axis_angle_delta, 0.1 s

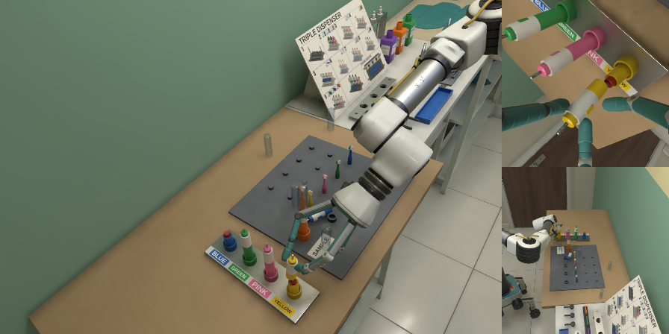R 529 -121 973, 60 50 -62, -79 50 -36, 28, tips 0 -27 201, 25 14 199, -4 2 193. Base. Camera 452 269 1610, 25 -70 -67, -96 -24 -11

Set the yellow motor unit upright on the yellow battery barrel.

position: 0.0 0.1 -0.1; rotation: 0.16 0.99 0.01 0.6; gripper: 2.4; thumb: 0.0 0.6 -0.1; index: 0.1 0.0 0.0; middle: 0.1 -0.6 -0.1
base: 0.0 0.0 0.0
